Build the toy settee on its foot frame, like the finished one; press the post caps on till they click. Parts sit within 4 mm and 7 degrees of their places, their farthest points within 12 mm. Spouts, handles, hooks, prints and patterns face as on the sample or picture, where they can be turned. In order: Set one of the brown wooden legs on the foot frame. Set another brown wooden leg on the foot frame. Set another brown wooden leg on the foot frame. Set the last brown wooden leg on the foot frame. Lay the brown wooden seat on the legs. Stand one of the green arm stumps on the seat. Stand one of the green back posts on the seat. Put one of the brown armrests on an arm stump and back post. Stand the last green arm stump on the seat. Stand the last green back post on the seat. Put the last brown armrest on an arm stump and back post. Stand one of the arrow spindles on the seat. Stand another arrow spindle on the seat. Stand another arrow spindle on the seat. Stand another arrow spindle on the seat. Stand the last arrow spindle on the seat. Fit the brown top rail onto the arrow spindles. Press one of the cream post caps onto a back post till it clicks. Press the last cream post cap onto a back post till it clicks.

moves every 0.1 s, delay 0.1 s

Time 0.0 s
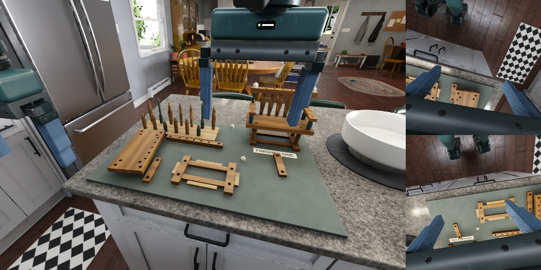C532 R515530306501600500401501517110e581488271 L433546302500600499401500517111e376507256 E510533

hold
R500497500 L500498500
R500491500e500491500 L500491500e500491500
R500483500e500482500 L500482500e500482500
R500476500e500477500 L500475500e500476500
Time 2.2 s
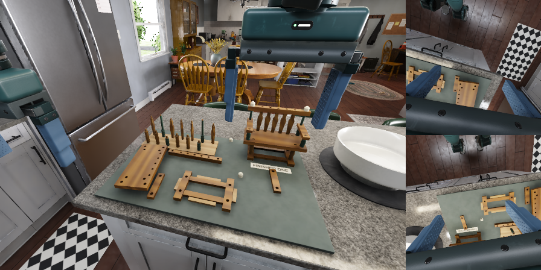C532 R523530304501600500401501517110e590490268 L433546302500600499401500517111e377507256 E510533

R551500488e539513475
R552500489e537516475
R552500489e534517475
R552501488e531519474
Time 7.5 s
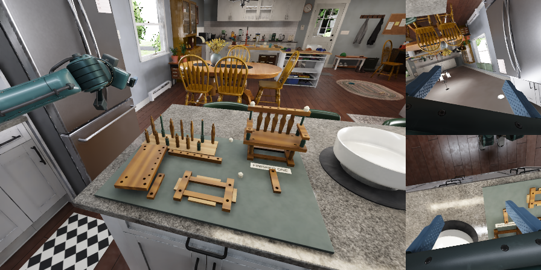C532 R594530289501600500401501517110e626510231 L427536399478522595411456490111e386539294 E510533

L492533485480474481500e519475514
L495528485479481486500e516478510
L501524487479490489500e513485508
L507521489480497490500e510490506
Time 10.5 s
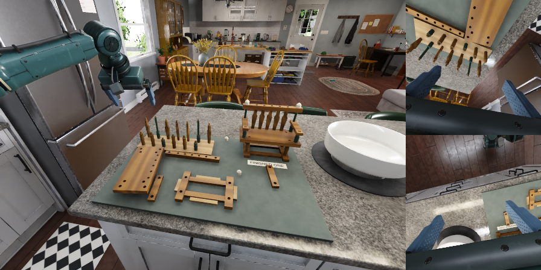C532 R594530289501600500401501517110e625510230 L441559387499591542400500499111e398524304 E510533

B495531469
B494533467
B493536465
B493537463
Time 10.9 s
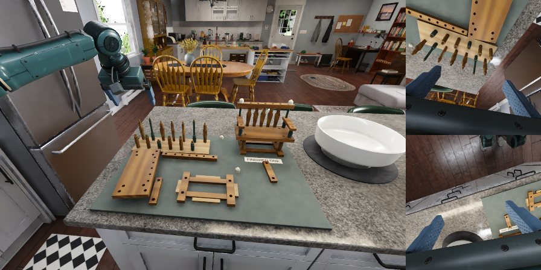C532 R594530289501600500401501517110e626510231 L441559387499591542400500499111e399524303 E510533

B493538462
B493539460
B493541459
B493541459
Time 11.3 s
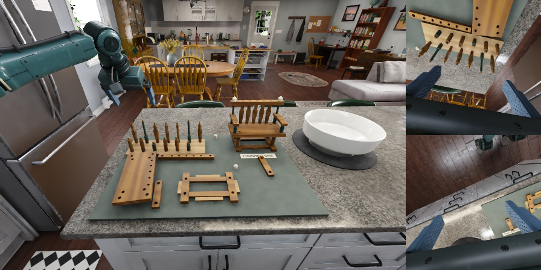C532 R594530289501600500401501517110e626510231 L441559387499591542400500499111e399524303 E510533

B493541459
B493542458
B493542458
B493541459
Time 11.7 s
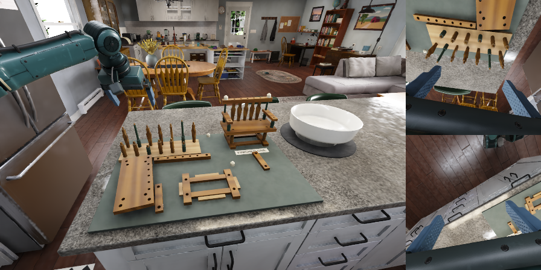C532 R594530289501600500401501517110e626510231 L441559387499591542400500499111e399524303 E510533

R500500500 B493541459
B493540460
B493538461
B493537462
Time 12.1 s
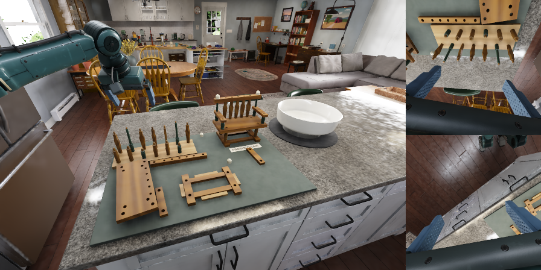C532 R594530289501600500401501517110e626510231 L441559387499591542400500499111e399524303 E510533

B493536464
B494534466
B494532468
B495530470
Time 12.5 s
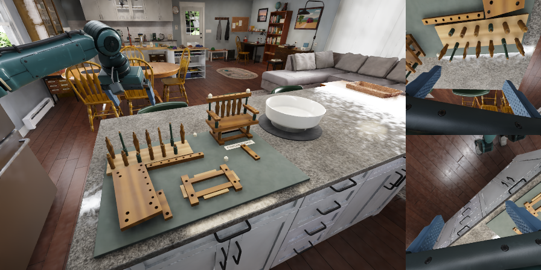C532 R594530289501600501401501517110e626510231 L441559387499591542400500499111e399524303 E510533

B495528472
B495525475
B495522478
B496519481
